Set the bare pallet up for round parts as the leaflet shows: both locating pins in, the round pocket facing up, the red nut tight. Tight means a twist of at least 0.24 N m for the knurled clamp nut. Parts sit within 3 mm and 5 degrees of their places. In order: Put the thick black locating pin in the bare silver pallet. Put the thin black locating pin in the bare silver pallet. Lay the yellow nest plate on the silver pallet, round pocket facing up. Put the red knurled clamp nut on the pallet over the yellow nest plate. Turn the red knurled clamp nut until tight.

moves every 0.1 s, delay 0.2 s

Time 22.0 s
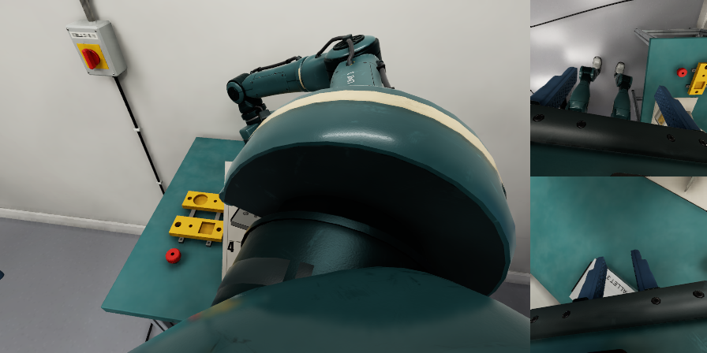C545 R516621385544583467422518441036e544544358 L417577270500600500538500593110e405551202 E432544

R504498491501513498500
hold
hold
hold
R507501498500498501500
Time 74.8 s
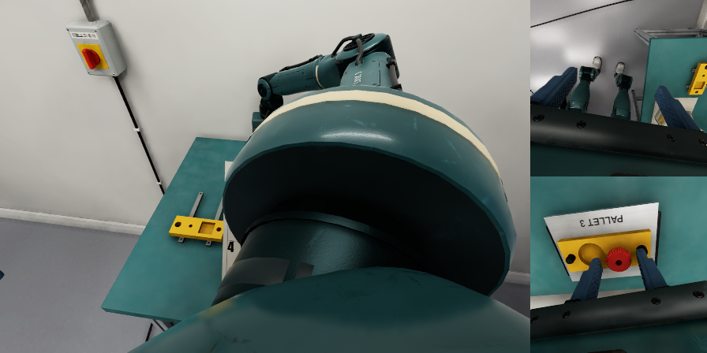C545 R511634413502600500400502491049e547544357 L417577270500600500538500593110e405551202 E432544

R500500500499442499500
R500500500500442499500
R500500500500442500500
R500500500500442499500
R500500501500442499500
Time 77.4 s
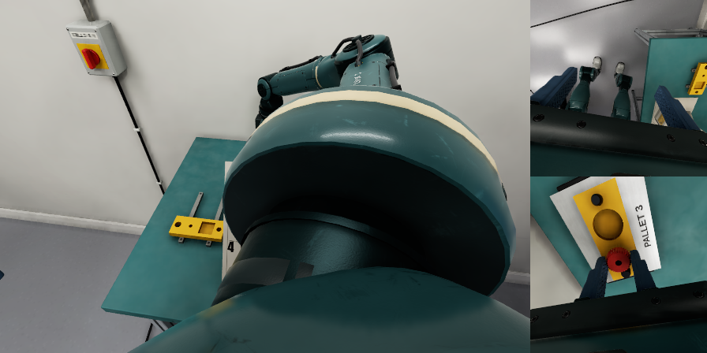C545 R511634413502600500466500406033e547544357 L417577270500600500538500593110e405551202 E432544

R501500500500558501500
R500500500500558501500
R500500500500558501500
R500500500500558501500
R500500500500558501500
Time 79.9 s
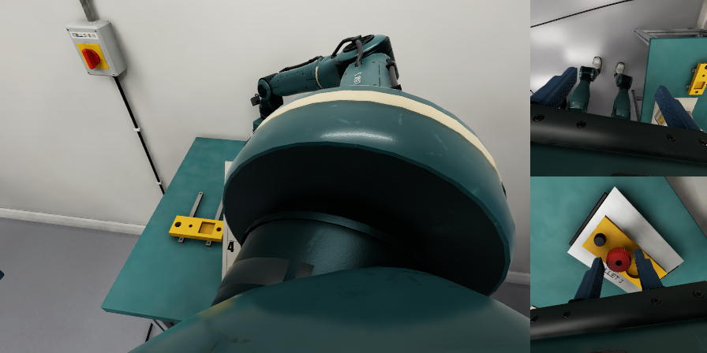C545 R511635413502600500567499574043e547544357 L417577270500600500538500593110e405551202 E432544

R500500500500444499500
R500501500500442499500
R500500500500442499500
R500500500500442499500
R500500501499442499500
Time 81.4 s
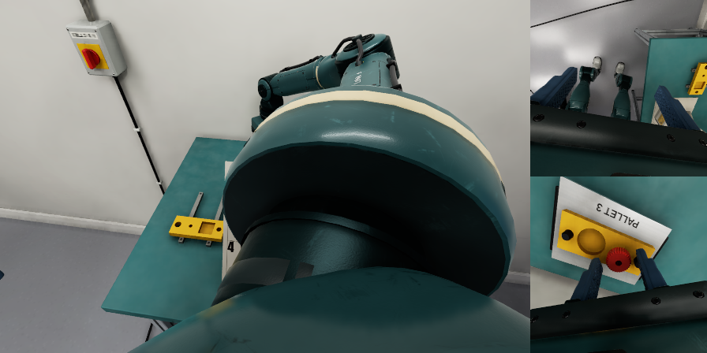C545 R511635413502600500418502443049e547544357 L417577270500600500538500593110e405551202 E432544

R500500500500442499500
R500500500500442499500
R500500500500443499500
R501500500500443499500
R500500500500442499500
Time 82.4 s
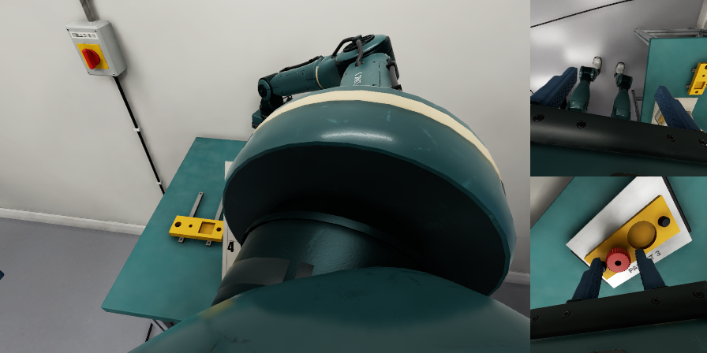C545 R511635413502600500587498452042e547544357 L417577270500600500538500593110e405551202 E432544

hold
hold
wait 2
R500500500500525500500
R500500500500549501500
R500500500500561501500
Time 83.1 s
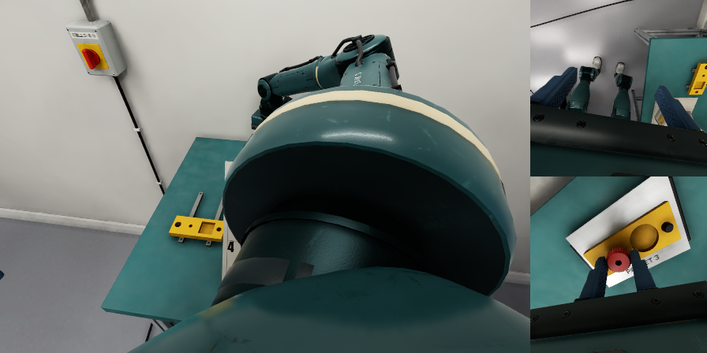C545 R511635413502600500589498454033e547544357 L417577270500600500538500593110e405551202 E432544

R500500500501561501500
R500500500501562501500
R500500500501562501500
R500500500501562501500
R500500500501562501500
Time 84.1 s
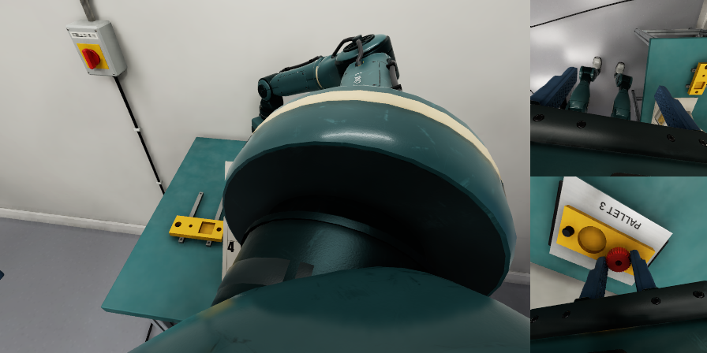C545 R511635413502600500411502455033e547544357 L417577270500600500538500593110e405551202 E432544

R500500500500562501500
R500500500500562501500
R500500500501562502500
R500500500501562502500
R500500500501562501500
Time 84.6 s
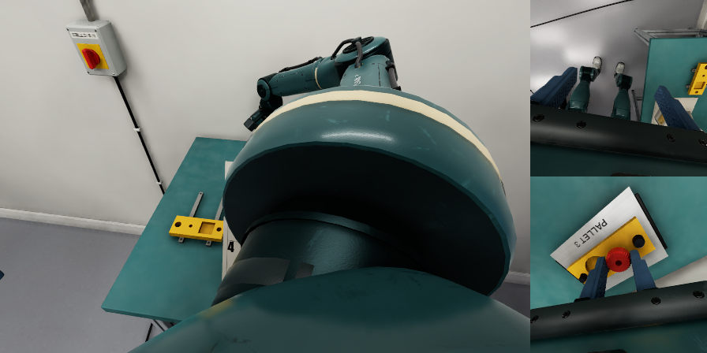C545 R511635413503600500420502560033e547545357 L417577270500600500538500593110e405551202 E432544

R500500500501562501500
R500500500501558501500
R500500500501537501500
hold
R500500500501502500500
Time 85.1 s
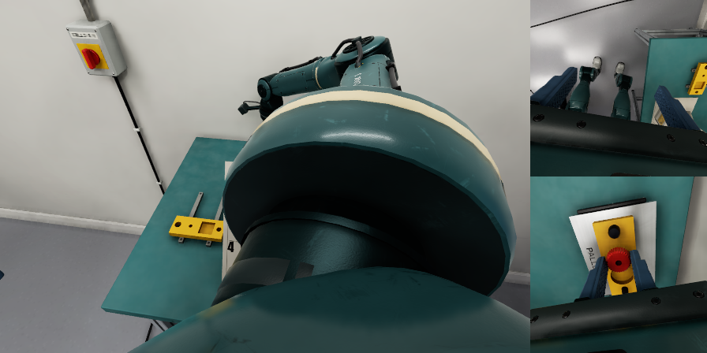C545 R511635413502600500513500599033e547545357 L417577270500600500538500593110e405551202 E432544

hold
hold
R500500500500500500514
R500500500500500500510
hold
hold
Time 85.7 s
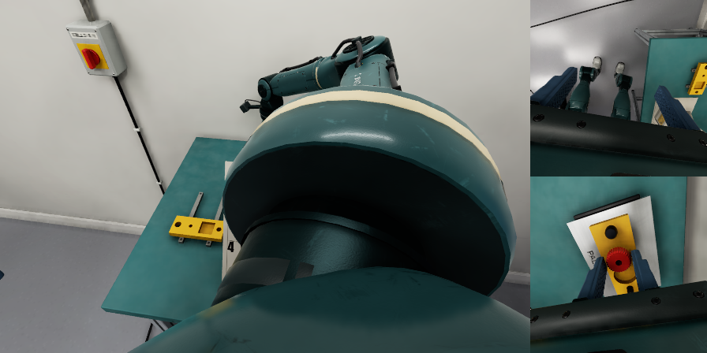C545 R511635413502600499518500598041e547545357 L417577270500600500538500593110e405551202 E432544

R500500500501497500506
R500500500500481500500
R500500500500463499500
R500500501500453499500
R500500500500451500500
R500500500500451500500
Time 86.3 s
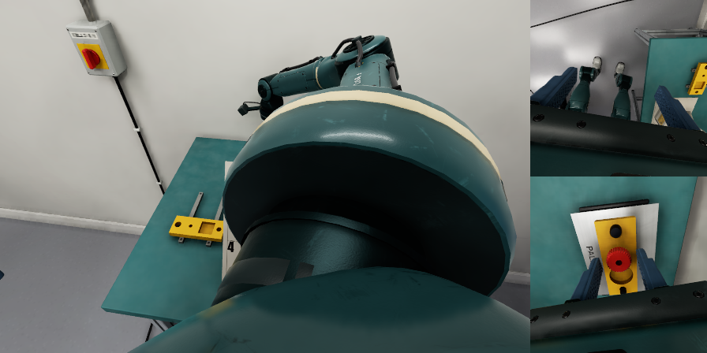C545 R511635413502600500492500600049e547545357 L417577270500600500538500593110e405551202 E432544

R500499500500451499500
R500499500500451499500
R500500500499455499460
R500500500500471500460
R500500500500489500460
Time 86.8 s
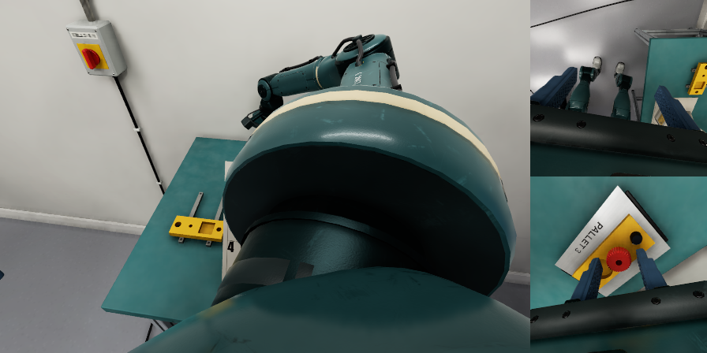C545 R511635413502600501418501557049e547544357 L417577270500600500538500593110e405551202 E432544

R500500500500498500461
hold
hold
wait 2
R500500500500519500500
R500501500500539500500
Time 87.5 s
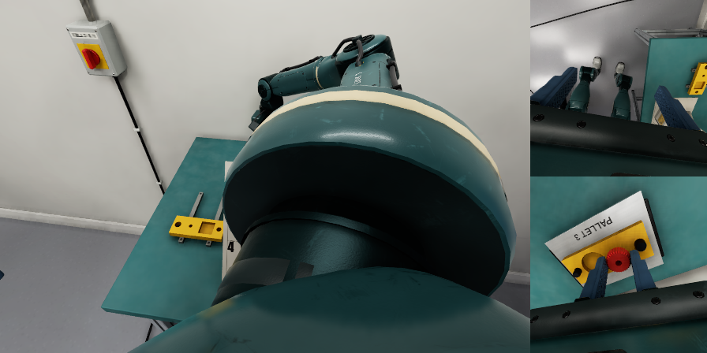C545 R511635413502600500406501534033e547544357 L417577270500600500538500593110e405551202 E432544

R500501500500548500500
R501501500500547501500
R500501500500542501500
R500501500500538501500
R500501500501535500500
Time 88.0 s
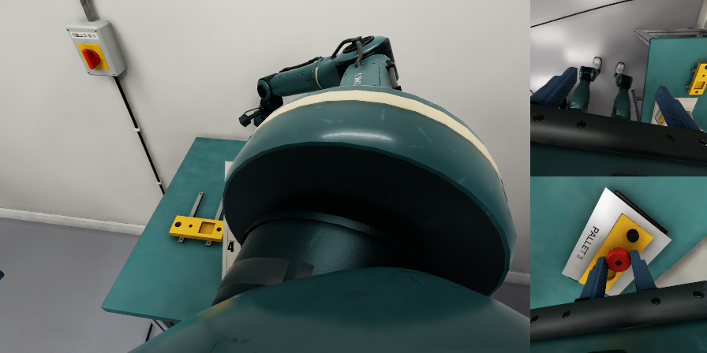C545 R511635413502600500442501581033e547545357 L417577270500600500538500593110e405551202 E432544

R500502500501534500500
R500502500501534501500
R500502500500533501500
R501501500500522500500
R500501500
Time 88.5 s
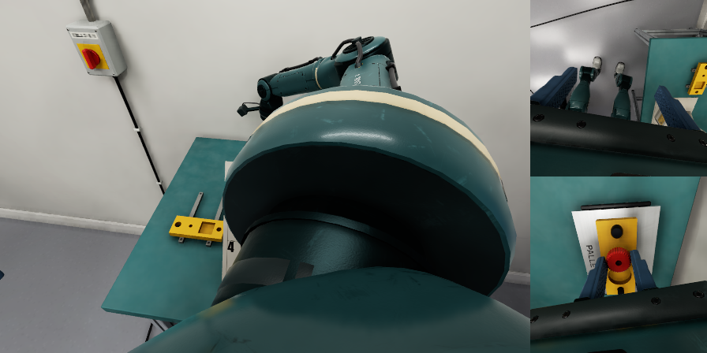C545 R511635413502600500501500600034e547545357 L417577270500600500538500593110e405551202 E432544

hold
hold
R500501500500501500517
hold
hold
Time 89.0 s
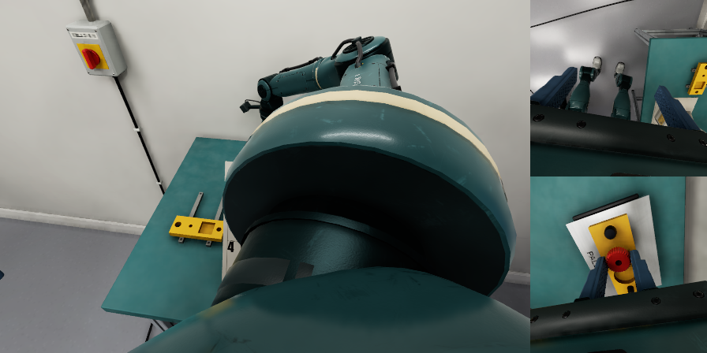C545 R511635413502600500520499598033e547545357 L417577270500600500538500593110e405551202 E432544

hold
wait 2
R500497500
R500493500
R500486499
R501477498
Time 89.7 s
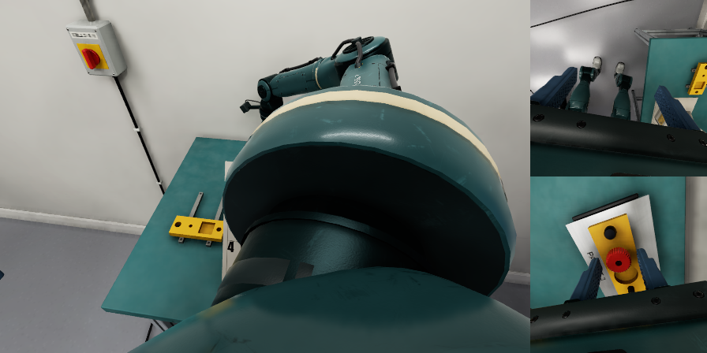C545 R511635413502600500521499598050e547545357 L417577270500600500538500593110e405551202 E432544

R501471492
R502469484e509460493
R503471475
R503475470
R503481472
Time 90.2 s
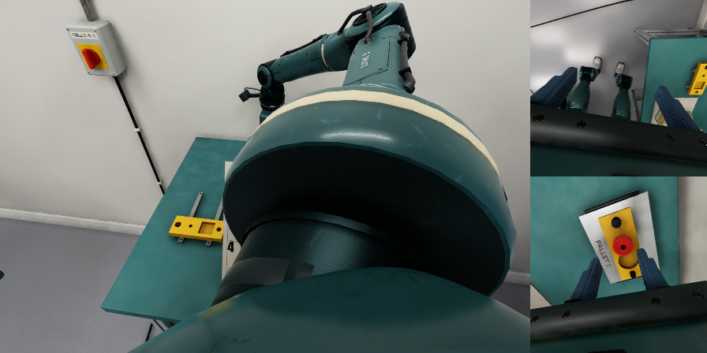C545 R511623410502600501521499598050e549531356 L417577270500600500538500593110e405551202 E432544

R502488480
R501494489
R500498496
R500499499
hold
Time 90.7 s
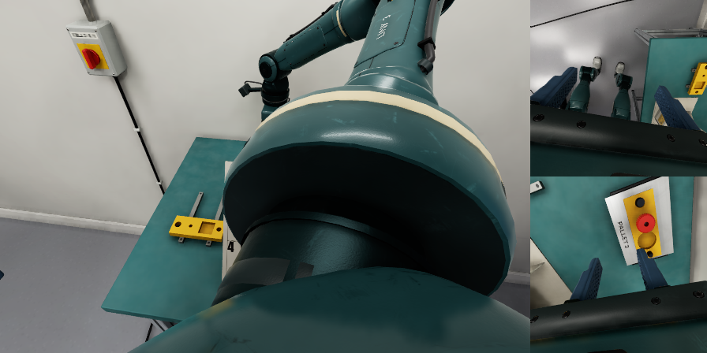C545 R512614398502600501520499598050e552516351 L417577270500600500538500593110e405551202 E432544

hold
hold
hold
hold
hold
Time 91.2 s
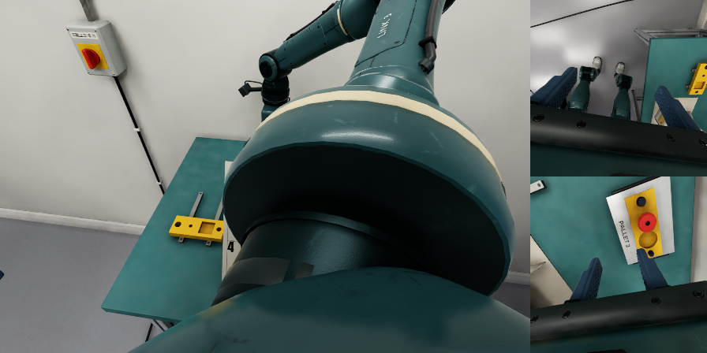C545 R512614398502600501520499598050e553516351 L417577270500600500538500593110e405551202 E432544

hold
hold
hold
hold
hold
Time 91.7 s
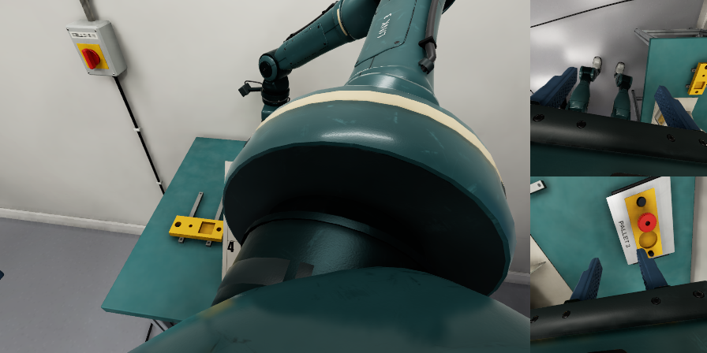C545 R512614398502600501520499598050e553516351 L417577270500600500538500593110e405551202 E432544

done
